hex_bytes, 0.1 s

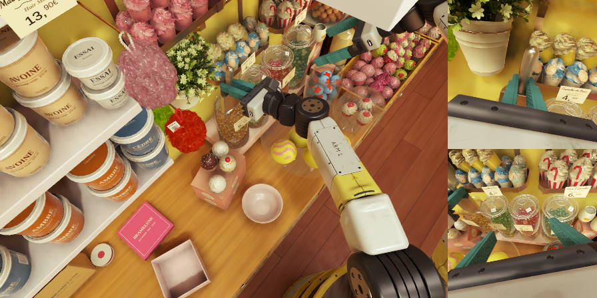R 230 576 609, -68 67 31, 41 0 91, 110. L -46 605 519, -75 22 62, 65 6 76, 17. Camera 934, -8 88 46, 100 9 0

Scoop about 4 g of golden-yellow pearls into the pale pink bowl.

80080080080080080000082280980580C790811FF6
